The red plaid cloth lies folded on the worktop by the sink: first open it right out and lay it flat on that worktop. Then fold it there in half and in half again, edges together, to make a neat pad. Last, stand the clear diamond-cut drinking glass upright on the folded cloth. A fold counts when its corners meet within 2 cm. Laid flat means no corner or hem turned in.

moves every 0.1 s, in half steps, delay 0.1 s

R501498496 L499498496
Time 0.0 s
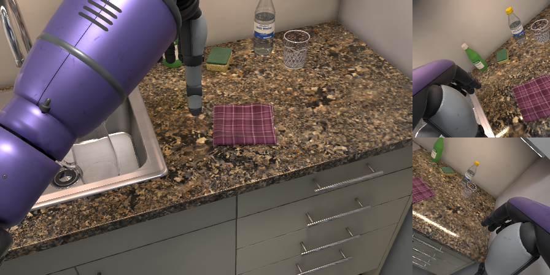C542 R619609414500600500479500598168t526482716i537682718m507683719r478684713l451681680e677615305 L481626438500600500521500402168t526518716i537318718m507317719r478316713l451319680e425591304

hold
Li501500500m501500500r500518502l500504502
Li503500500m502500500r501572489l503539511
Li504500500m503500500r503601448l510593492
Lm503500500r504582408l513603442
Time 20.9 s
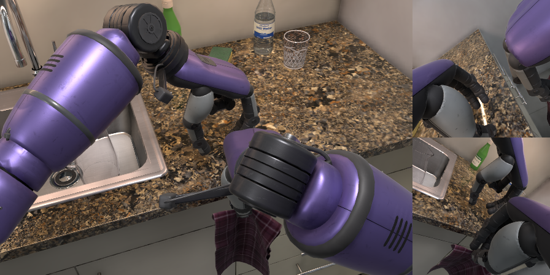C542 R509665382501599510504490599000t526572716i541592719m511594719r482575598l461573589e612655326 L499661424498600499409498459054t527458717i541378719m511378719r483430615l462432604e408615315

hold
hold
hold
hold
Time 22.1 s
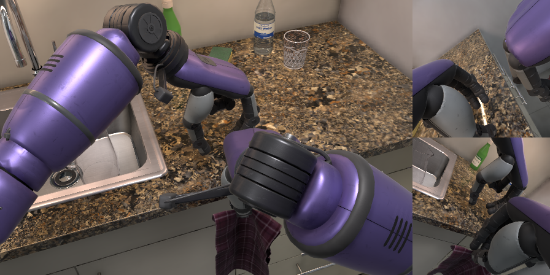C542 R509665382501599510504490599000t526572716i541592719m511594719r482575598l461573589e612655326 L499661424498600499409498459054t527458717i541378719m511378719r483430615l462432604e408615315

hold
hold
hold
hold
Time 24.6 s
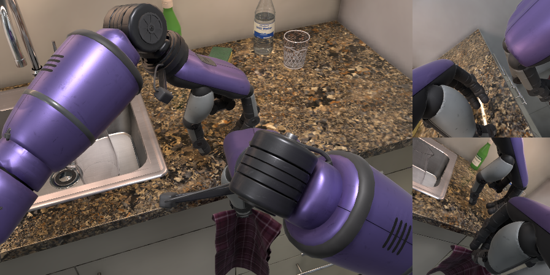C542 R509665382501600510504490599000t526572716i541592719m511594719r482575598l461573589e610657323 L499661424498600499409498459054t527458717i541378719m511378719r483430615l462432604e408615315

Re475518452
hold
Re491504488
hold
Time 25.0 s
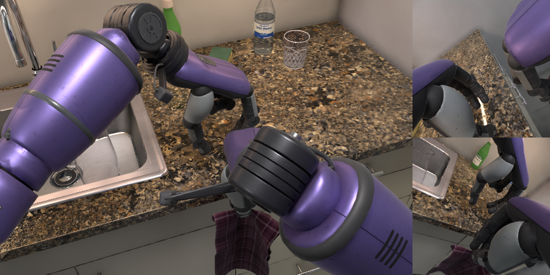C542 R509665382500600509504491600000t526572716i541592719m511594719r482575598l461573589e606661313 L499661424498600499409498459054t527458717i541378719m511378719r483430615l462432604e408615315

hold
hold
hold
R522476510504492499500e537484552 L470492493501492498500
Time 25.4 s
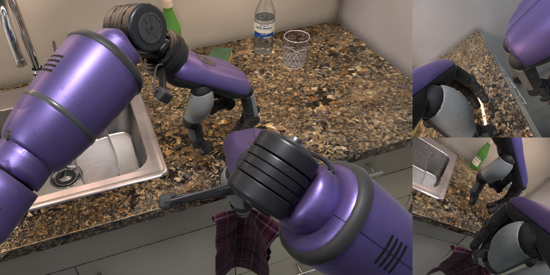C542 R509665382501599510504490599000t526572716i541592719m511594719r482575598l461573589e606661312 L499661424498600499409498459054t527458717i541378719m511378719r483430615l462432604e408615315

R543454522506484500500e566476575 L438484488503482497500
R554440533506480502500e572480565 L422478486504478495500
R551442529503478503500e563486544 L425478483502480494500
R553442530506480502500e560486539 L424480485502480494500
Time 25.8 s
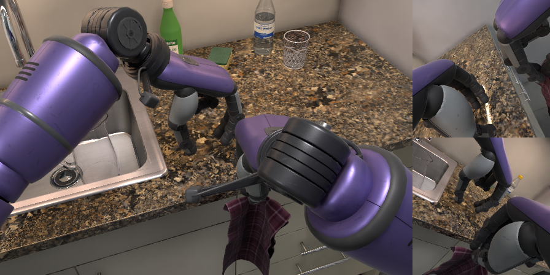C542 R516658386499599515495485599000t526572716i541592719m511594719r482575598l461573589e616659322 L489658423500600501414501449054t527458717i541378719m511378719r483430615l462432604e400616308

R553442530506482500500 L426482488501480496500
R551444529506482500500 L424482487499480496500
R550446533508480501500 L424480485499480496500
R546450542508480501500e573472544 L424480487501478496500
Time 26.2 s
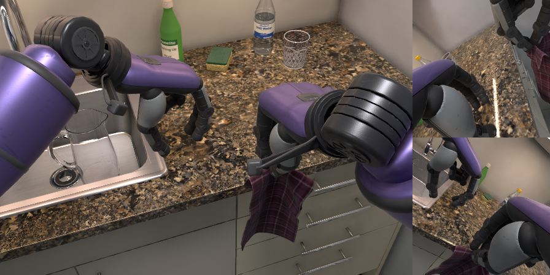C542 R526646393496598518480481596000t526572716i541592719m511594719r482575598l461573589e629656329 L474655421504600504423506437054t527458717i541378719m511378719r483430615l462432604e388618297

R540458553506480502500e578464550 L428484488501478498500
R528472563504480501500e568468540 L433486492500482500500
R516488572504480501500e554476526 L441488493498484499500
R505500574503482503500e539480521 L452488497497486501500
